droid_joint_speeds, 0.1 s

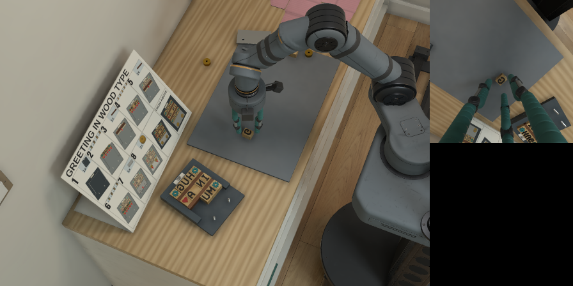R joints 50 -72 34 104 -13 48 -75, 508 17 73, 0 0 -100, -99 11 0, 46. Torso joints 725. Base. Camera 142 825 1644, 24 -40 -88, -91 -41 -6

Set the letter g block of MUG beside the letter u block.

[0.02, -0.02, 0.16, 0.01, 0.06, -0.20, 0.05, 0.64, 0.000, 0.000, 0.000, 0.00]
